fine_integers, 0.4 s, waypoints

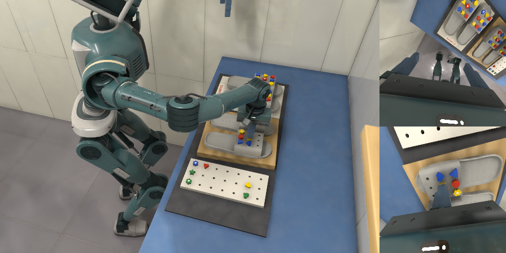R 523 -280 104, -1 0 -100, -95 32 1, 0. L 485 168 383, 0 0 -100, 0 -100 0, 110. Base. Camera 242 -1096 971, 5 71 -70, 100 -9 -1
52313,-28033,10430,18247,-25523,-100,0,48530,16760,38287,31405,20,-3,11000,0,0,0

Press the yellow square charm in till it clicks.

52313,-28033,8830,18261,-25520,-166,36,48532,16763,38185,31400,13,-3,11000,-14,15,0
